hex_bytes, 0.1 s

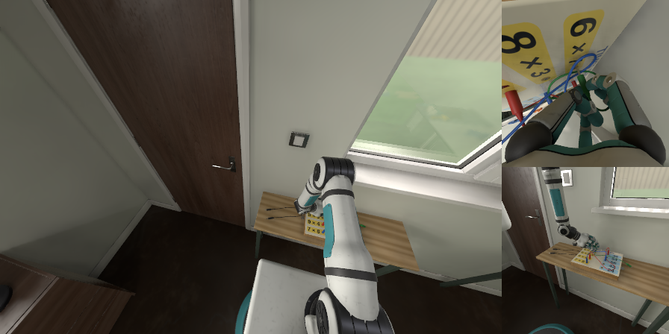R 458 941 508, 75 60 28, 55 -80 25, 35, tips 0 28 100, 11 0 142, 14 20 146, -14 20 147, -12 -1 143. Base. Camera 1016, 0 74 67, 100 0 0

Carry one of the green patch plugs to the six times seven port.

7B981181F7FF7E2814C75800800800800800800800800800800800800800800800800800800
